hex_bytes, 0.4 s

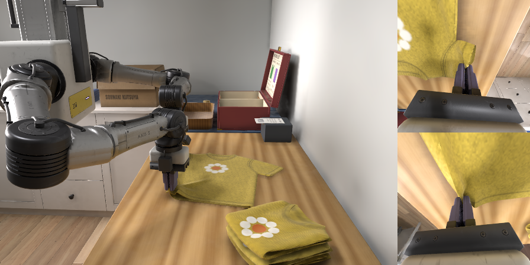R -81 390 762, 0 100 0, 98 0 -22, 4. L -91 367 997, 0 100 0, -98 0 21, 3. Base. Camera 427, 0 31 95, 100 1 0

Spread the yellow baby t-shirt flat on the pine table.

809839715800800800FFF80D76468B800800800FFF800800800
